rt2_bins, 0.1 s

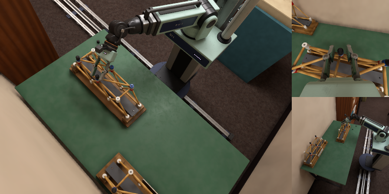R 686 -113 225, 79 21 -57, 26 -97 -1, 34. Base. Camera 904 271 1012, -35 -18 -92, -68 72 12

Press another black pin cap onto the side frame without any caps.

0 128 128 132 128 128 128 165 128 128 128
